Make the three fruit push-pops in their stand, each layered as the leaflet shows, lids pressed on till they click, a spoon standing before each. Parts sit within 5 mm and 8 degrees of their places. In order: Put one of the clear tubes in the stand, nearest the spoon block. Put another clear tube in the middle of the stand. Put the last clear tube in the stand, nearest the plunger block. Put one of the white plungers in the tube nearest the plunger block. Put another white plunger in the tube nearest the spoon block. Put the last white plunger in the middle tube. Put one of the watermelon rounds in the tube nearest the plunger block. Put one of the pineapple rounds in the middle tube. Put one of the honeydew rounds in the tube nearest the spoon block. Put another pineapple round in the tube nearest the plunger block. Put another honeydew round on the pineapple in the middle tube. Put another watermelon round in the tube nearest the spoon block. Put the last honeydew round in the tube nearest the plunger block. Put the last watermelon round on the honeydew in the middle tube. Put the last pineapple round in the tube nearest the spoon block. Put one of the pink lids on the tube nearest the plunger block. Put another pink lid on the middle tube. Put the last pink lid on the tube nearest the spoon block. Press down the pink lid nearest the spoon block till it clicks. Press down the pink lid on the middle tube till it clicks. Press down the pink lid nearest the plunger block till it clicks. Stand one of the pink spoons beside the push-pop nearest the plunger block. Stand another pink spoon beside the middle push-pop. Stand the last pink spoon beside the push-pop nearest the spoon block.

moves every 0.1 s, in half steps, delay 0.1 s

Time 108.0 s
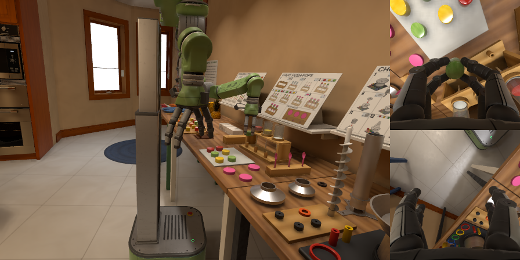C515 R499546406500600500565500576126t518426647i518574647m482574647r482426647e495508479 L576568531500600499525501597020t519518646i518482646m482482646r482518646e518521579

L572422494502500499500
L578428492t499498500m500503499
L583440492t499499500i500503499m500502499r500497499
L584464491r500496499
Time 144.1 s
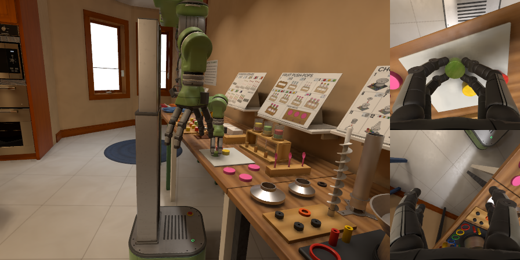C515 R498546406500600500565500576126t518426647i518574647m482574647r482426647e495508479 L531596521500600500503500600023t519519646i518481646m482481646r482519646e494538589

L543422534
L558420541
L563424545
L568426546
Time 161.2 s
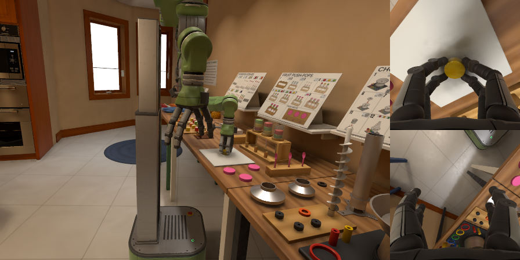C515 R498546406500600500565500576126t518426647i518574647m482574647r482426647e495508479 L546598531500600500538500593025t519520646i518480646m482479646r482520646e497536591

Li500503500
hold
hold
L503474501i500503499
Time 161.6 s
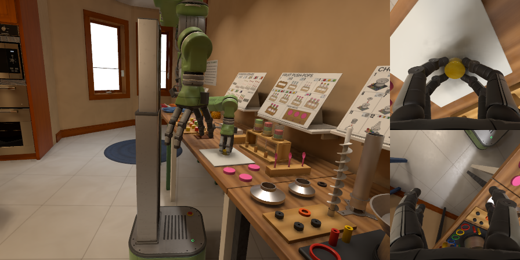C515 R498546406500600500565500576126t518426647i518574647m482574647r482426647e495508479 L546598531500600500538500593024t518520646i518480646m482480646r482519646e497536591

L510446501
L526426500t500499500
L545416499t500498500m500503499r500496499
L560412497i500504499m500504499r500495499
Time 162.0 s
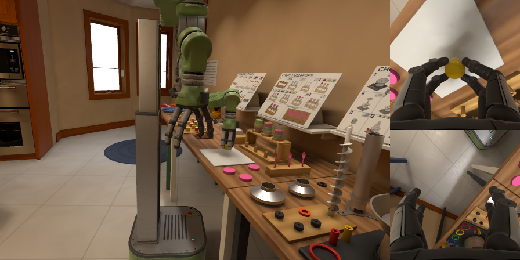C515 R498546406500600500565500576126t518426647i518574647m482574647r482426647e495508479 L549588531500600499538500593024t518520646i518480646m482480646r482519646e499534590

L567416497
L573420495i500505498
L576422496i500504499m500503500
L579426497t500499500i500503499m500502500r500496499
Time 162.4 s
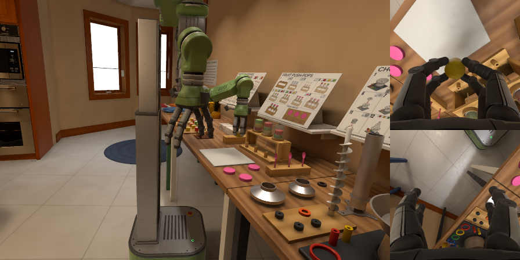C515 R499546406500600500565500576126t518426647i518574647m482574647r482426647e495508479 L563570530500600499538501593024t518520646i518481646m482480646r482519646e510527582

L582430497
L583432496
L585436495
L590444496
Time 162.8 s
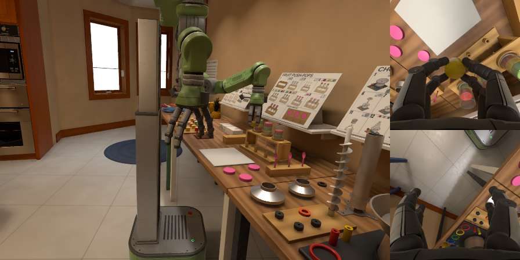C515 R499546406500600500565500576126t518426647i518574647m482574647r482426647e495508479 L582555529500600500538500593024t519520646i518481646m482480646r482519646e524516575

L593456497m500503499
L590478496t500498499i500504498r500495498
L583500496m500504498r500494498
L558516498i500504499m500504499
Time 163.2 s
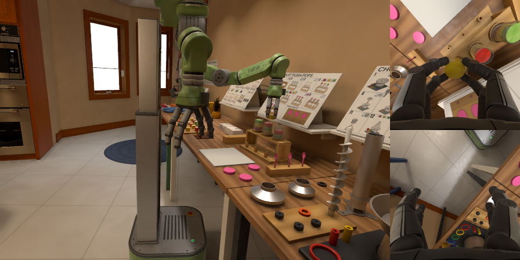C515 R499546406500600500565500576126t518426647i518574647m482574647r482426647e495508479 L602546527499600500538500593024t519520646i518481646m482480646r482519646e540502569

L531522499
L510520501
L503514501
Lt500499500m500503499r500496499
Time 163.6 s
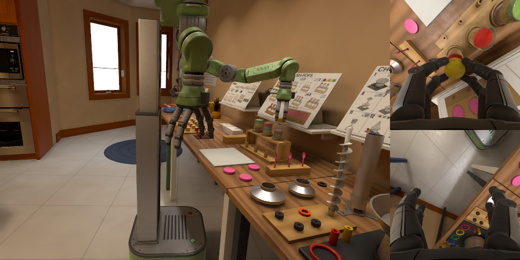C515 R499546406500600500565500576126t518426647i518574647m482574647r482426647e495508479 L611550527499600500538500593024t519520646i518481646m482480646r482519646e546497568

Li500503499m500502499
hold
hold
L498510504
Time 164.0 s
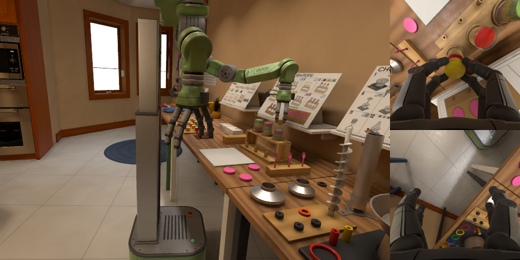C515 R499546406500600500565500576126t518426647i518574647m482574647r482426647e495508479 L612551527500600500538500593024t519520646i518481646m482480646r482519646e546498568

L498522504t500499500
L497520502
L498512501i500502500m500502500r500497499
Lt500499500i500501500m500501500r500499500
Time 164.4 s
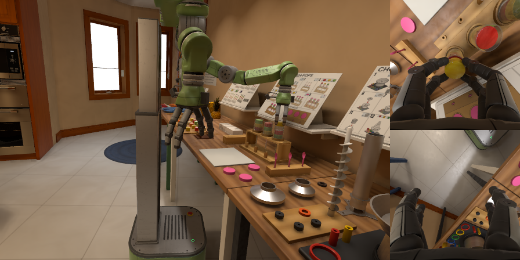C515 R499546406500600500565500576126t518426647i518574647m482574647r482426647e495508479 L612555527500600500538500593024t519520646i518481646m482480646r482519646e546499568

Lt500501500i500499500m500499500r500501500
Lt500502500m500499500
Lt500503500i500498500m500498500r500502500
Lt500503500i500497500m500497500r500503500
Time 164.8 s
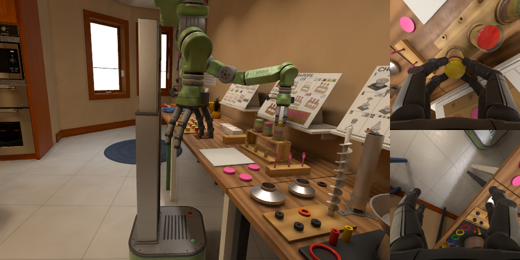C515 R499546406500600500565500576126t518426647i518574647m482574647r482426647e495508479 L612556527500600500538500593026t519521646i518479646m482479646r482520646e546499568

Lt500505500i500494500m500494500r500507500
Lt500505500
Li500496500r500505500
Lm500498500
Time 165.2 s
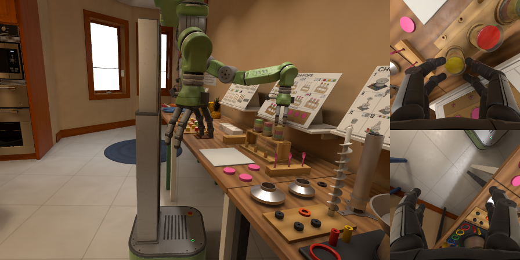C515 R499546406500600500565500576126t518426647i518574647m482574647r482426647e495508479 L612556527500600500538500593038t519527646i518474646m482473646r482527646e546499568

Li500498500
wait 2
L497482502
L497466502
L497466502
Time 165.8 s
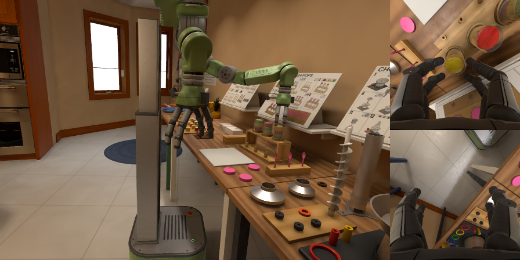C515 R499546406500600500565500576126t518426647i518574647m482574647r482426647e495508479 L612554527500600500538500593041t519528646i518471646m482472646r482528647e546499568

L497474502
L498484504
hold
hold
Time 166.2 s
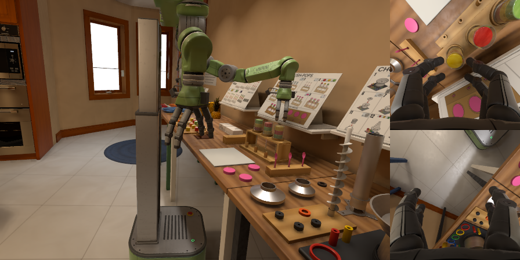C515 R499546406500600500565500576126t518426647i518574647m482574647r482426647e495508479 L612549527500600500538500593041t519528646i518471646m482472646r482528647e546497568

hold
hold
B498494497
B495485493
B491474489
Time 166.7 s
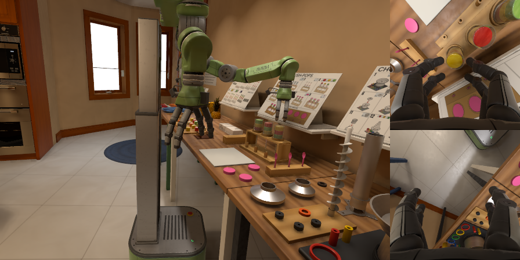C515 R498546406500600500566500575126t518426647i518574647m482574647r482426647e494508478 L611549526500600499538501593041t519528646i518471646m482472646r482528647e546497567

B488465486
L495498489 B486458483
B485454480
B484452479
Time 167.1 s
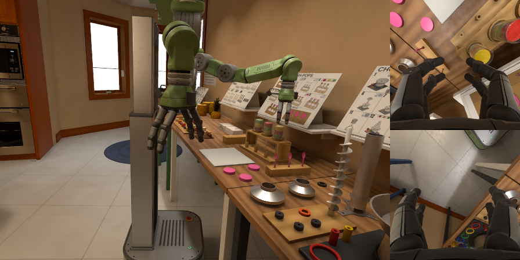C515 R488546390500600500569500573126t518426647i518574647m482574647r482426647e487508462 L606549506500600499542501591041t519528646i518471646m482472646r482528647e543497549

B484452480
B485456481
B487461483
B489469486
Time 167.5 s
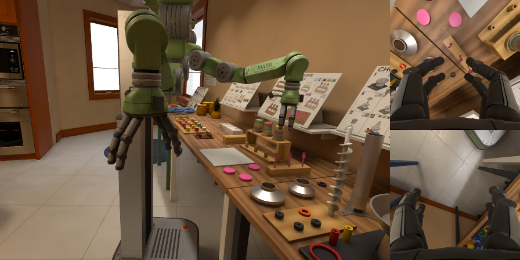C515 R472546367500600500573500568126t518426647i518574647m482574647r482426647e476508441 L598549475500600500547500588041t519528646i518471646m482472646r482528647e537497523

B493478491
B496489495
B500494497
B503489494
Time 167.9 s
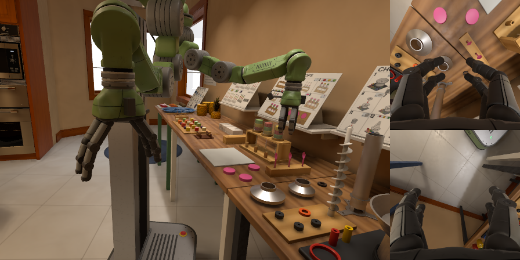C515 R464546356500600501575499566126t518426647i518574647m482574647r482426647e470508431 L592549461500600500550500587041t519528646i518471646m482472646r482528647e534497511

B506478489
B509467483
B510459479
B511454477
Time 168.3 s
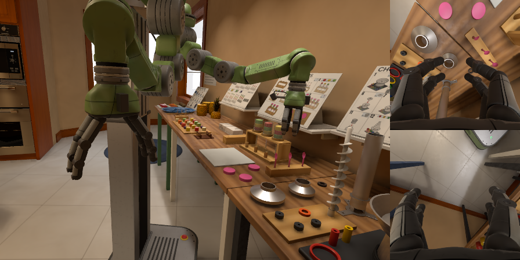C515 R461544351500600499577500564126t518426647i518574647m482574647r482426647e469508421 L593549451500600499553501585041t519528646i518471646m482472646r482528647e536497500

B511453476
B511455477
B510461480
B508469484
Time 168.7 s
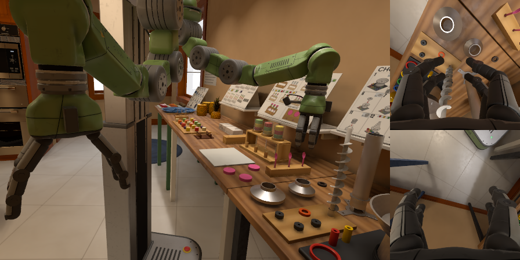C515 R453547327500600501581499558126t518426647i518574647m482574647r482426647e466508400 L591549417500600500559500581041t519528646i518471646m482472646r482528647e538497474

B505478488
B503489494
hold
hold
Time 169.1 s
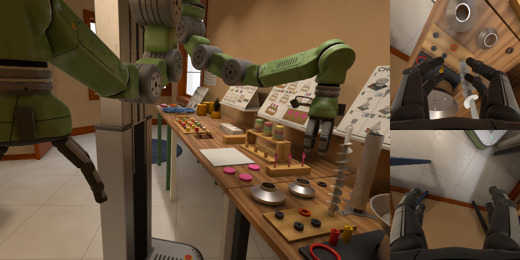C515 R448546317500600500583500555126t518426647i518574647m482574647r482426647e465508390 L590549403500600500561500579041t519528646i518471646m482472646r482528647e539497461

hold
hold
hold
L488480511t500502500i500499500m500498500r500501500
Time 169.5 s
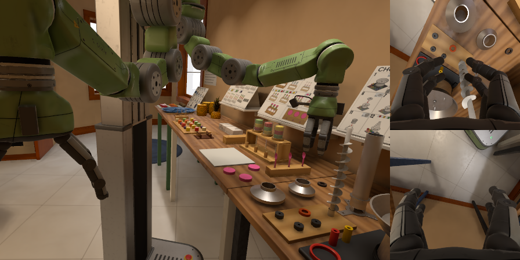C515 R448545319500600500583500555126t518426647i518574647m482574647r482426647e465508390 L590549404500600499561500579041t519528646i518471646m482472646r482528647e539497461

L478460531t500507500i500493500m500493500r500507500
R498496506 L463466563t500509500i500491500m500490500r500509500
L448484587r500508500
L441506597
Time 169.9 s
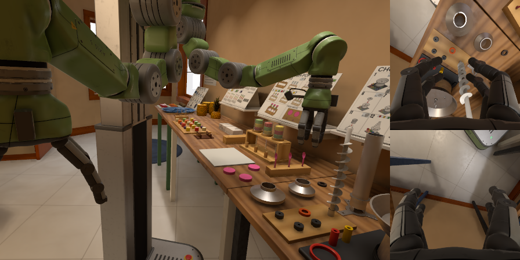C515 R448546318500600500583500555126t518426647i518574647m482574647r482426647e465508390 L585543412501600499561500579055t519536646i518465646m482465646r482535647e532505470

L440522596502502501500
L441536592
L443544586
L445550584503502503500
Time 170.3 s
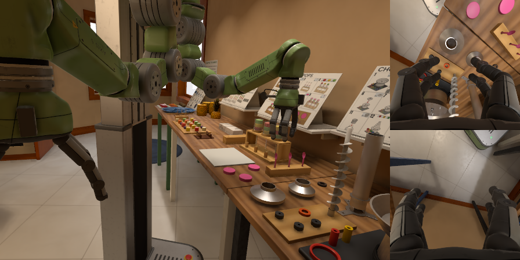C515 R448546318500600500583500555126t518426647i518574647m482574647r482426647e465508389 L573547430501600498562501578059t519537646i518463646m482462646r482538647e522513482

L446554586
L446556586
L446560586
L447562584
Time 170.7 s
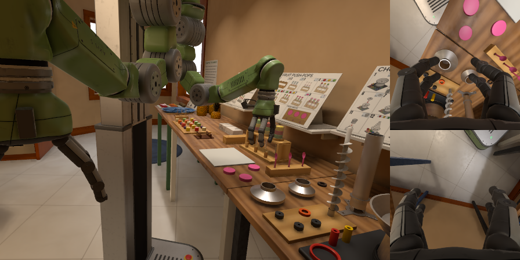C515 R448546318500600500583500555126t518426647i518574647m482574647r482426647e465508389 L562558448501600499563501578059t519537646i518462646m482462646r482538647e508523497

L449564580502502501500
L451568577
L452570573
L458572567
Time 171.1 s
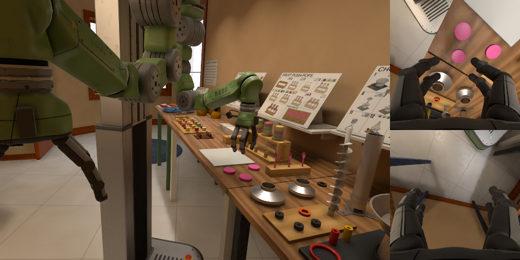C515 R448546318500600500583500555126t518426647i518574647m482574647r482426647e465508389 L551573465500600499564501577059t519537646i518462646m482462646r482538647e493532512

L463570558
L476558540
L487544521
L495528509501502498500
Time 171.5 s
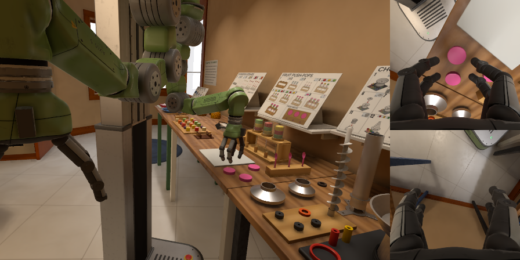C515 R448546318500600500583500555126t518426647i518574647m482574647r482426647e465508389 L543587477500600499564501577059t519537646i518462646m482462646r482538647e480535521

L499516504
L500506503500500500500
hold
hold
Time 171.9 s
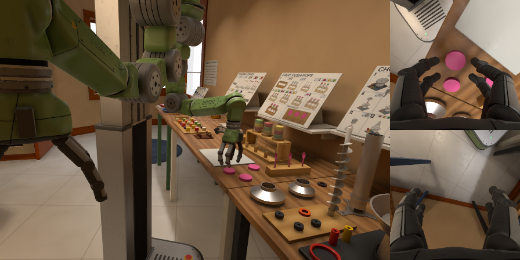C515 R448546318500600500583500555126t518426647i518574647m482574647r482426647e465508389 L543591478500600500564500577059t519537646i518462646m482462646r482538647e479536521

hold
hold
L500502503
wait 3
L502516501
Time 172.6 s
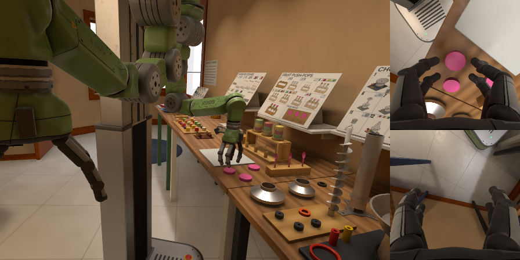C515 R448546318500600500583500555126t518426647i518574647m482574647r482426647e465508389 L543592478500600500564500577059t519537646i518462646m482462646r482538647e479536521

L503534500
L502540501
L500538500t500498500i500502500m500503500r500498500
L502528501t500496500i500506500m500506500r500494500
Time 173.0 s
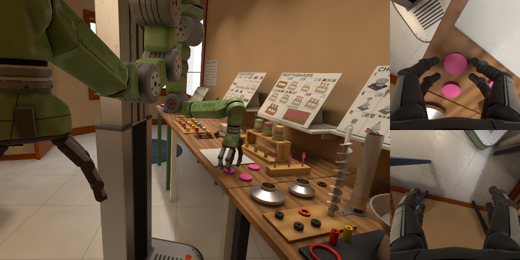C515 R448546318500600500583500555126t518426647i518574647m482574647r482426647e465508389 L543598478500600500564500577059t519537646i518462646m482462646r482538647e479536521

L500516503t500498500i500502500m500502500r500498500
hold
L499502502t500501500
hold
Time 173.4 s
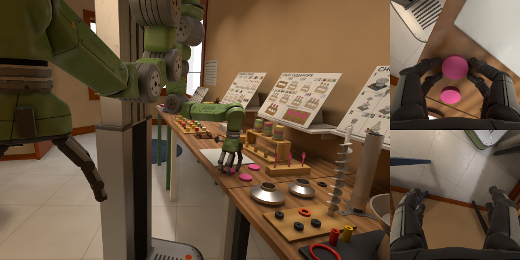C515 R448546318500600500583500555126t518426647i518574647m482574647r482426647e465508389 L543602478500600500564500577053t519535646i518466646m482465646r482535646e479537521

Lt500497500i500502500m500502500r500498500
Lt500491500i500508500m500508500r500492500
Lt500488500i500511500m500512500r500488500
Lt500488500i500511500m500512500r500488500
Lt500499500m500507500
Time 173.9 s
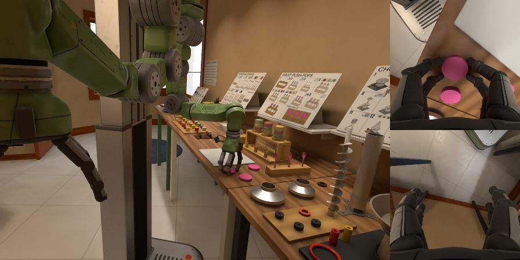C515 R448546318500600500583500555126t518426647i518574647m482574647r482426647e465508389 L543602478500600500564500577040t519527647i518471646m482471646r482530646e479537521

Lt500492497i500511497m500512497r500490497
Lt500483493i500523491m500524491r500478492
Lt500476490i500532486m500532486r500469486
Lt499478491i500531487r500470487
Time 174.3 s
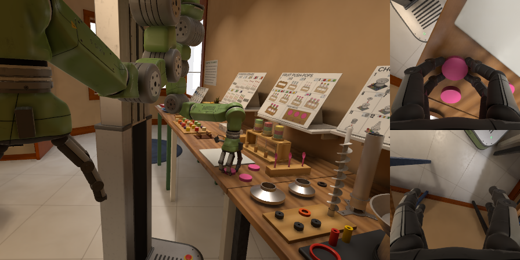C515 R448546318500600500583500555126t518426647i518574647m482574647r482426647e465508389 L543602478500600500564500577035t519525646i518474646m482473646r482526646e479537521

Li500530488
Lr500471489
Lt499479492
hold
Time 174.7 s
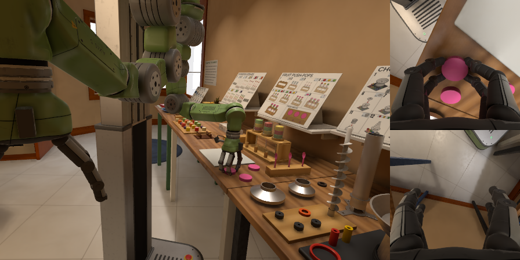C515 R448546318500600500583500555126t518426647i518574647m482574647r482426647e465508389 L543602478500600500564500577034t519524646i518474646m482474646r482525646e479537521

L500496503
L502474504
L507448504
L523426507
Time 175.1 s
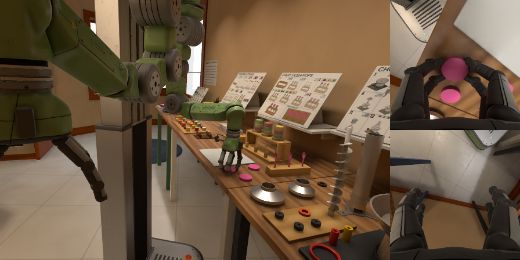C515 R448546318500600500583500555126t518426647i518574647m482574647r482426647e465508389 L543600478500600500564500577034t519524646i518474646m482474646r482525646e479537521

L542414513
L559416520
L574428528
L583438536
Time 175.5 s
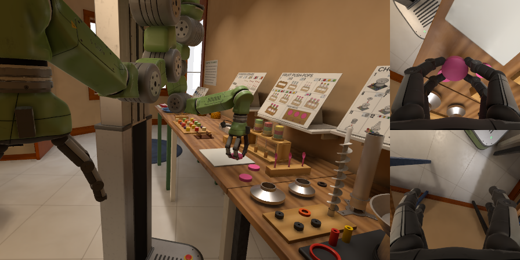C515 R448546318500600500583500555126t518426647i518574647m482574647r482426647e465508389 L551582481500600499564500577034t519524646i518474646m482474646r482525646e485535517

L586444541503498500500
L588450545503490497500
L586454551502482494500
L582456556502478494500
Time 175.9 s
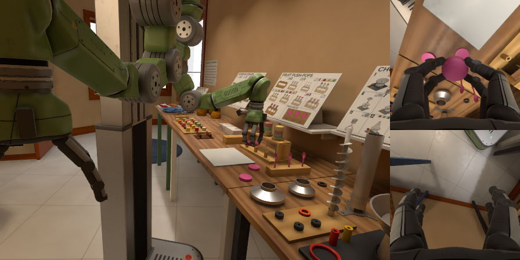C515 R448546318500600500583500555126t518426647i518574647m482574647r482426647e465508389 L570570489501600500561500579034t519524646i518474646m482474646r482525646e500531511

L580456560504474493500
Re500502500 L578458563504472493500e560470505
L574458567502470491500
L569460573502468491500
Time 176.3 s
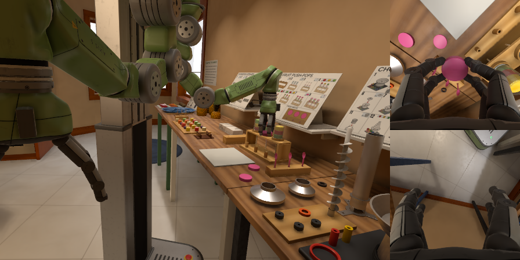C515 R448546318500600500583500555126t518426647i518574647m482574647r482426647e465508389 L588561501505600502545496589034t519524646i518474646m482474646r482525646e514525511

L562460578502466489500
L555458583502466489500
L548460588502466489500
L536460593501466487500
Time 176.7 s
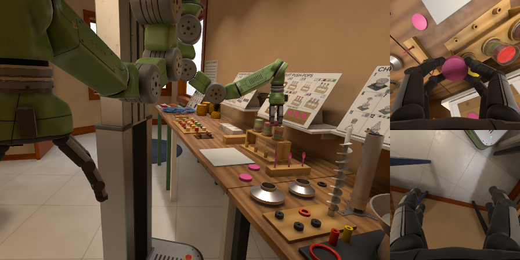C515 R449546318500600500583500555126t518426647i518574647m482574647r482426647e465508389 L603552518510599505522493597034t519524646i518474646m482474646r482525646e525520514

L523462598499466489500
L507466602499466489500i501530487m501530487r501472489
L490474603499468489500i501530487m501530487r501472489
L470484601499470489500i501530487m501530487r501472489
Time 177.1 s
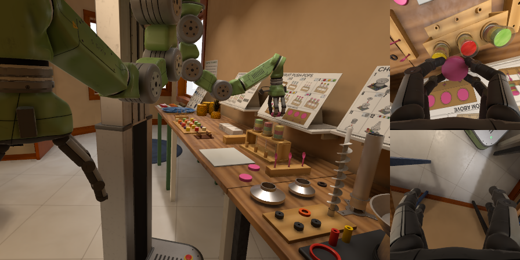C515 R449546318500600500583500555126t518426647i518574647m482574647r482426647e465508389 L609544539517598508495493600034t519524646i518474646m482474646r482525646e531518522

L455496596498472490500i501530488m501530488r501471489
L447518581498476493500i501530488m501530488r501471489
L447536563500480494500i501530488m501530488r501471489
L461542538500484494500i501530488m501530488r501471489
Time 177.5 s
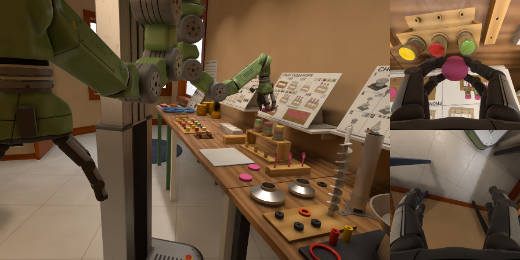C515 R448546318500600500583500555126t518426647i518574647m482574647r482426647e465508389 L600544560522597510474496597034t520524646i518475646m482474646r482525646e525521528

L480536517500490497500i501530488m501530488r501471489
L492526506501494498500i501530488m501530488r501471489
L496514502501496498500i502530488m502530488r502471489
L497506500i502530488m502530488r502471489
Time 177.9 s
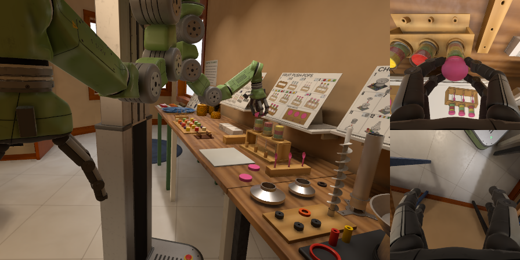C515 R448546318500600500583500555126t518426647i518574647m482574647r482426647e465508389 L595552565524596512466497594034t520524646i518475646m482474646r482525646e519526528

Li502530488m502530488r502471489
Li502530488m502530488r502471489
Li502530488m502530488r502471489
Li502530488m502530488r502471489
Li502530488m502530488r502471489
Li502530488m502530488r502471489
Li502530488m502530488r502471489
L497500500i502530488m502530488r502471489
Li502530488m502530488r502471489
Li502530488m502530488r502471489
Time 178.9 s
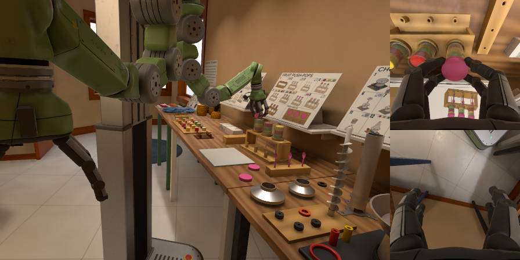C515 R448546318500600500583500555126t518426647i518574647m482574647r482426647e465508389 L595552565524596512465497594034t520524646i518475646m482474646r482525646e518527528

Li502530488m502530488r502471489
Li502530488m502530488r502471489
Li502530488m502530488r502471489
L496504502i502530488m502530488r502471489e503512503
L496514502i502530488m502530488r502471489e499516502
L497518503i502530488m502530488r502471489e496510499
L499512502i502530488m502530488r502471489
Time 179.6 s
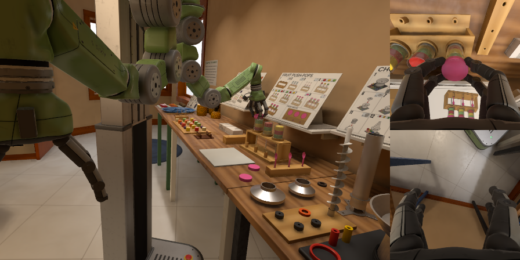C515 R448546318500600500584500555126t518426647i518574647m482574647r482426647e465509389 L595554565524596512465497594034t520524646i518475646m482474646r482525646e518529528

L499508502i502530488m502530488r502471489
L503502503i502530488m502530488r502471489
L505500504i502530488m502530488r502471489
L505500504i502530488m502530488r503471489
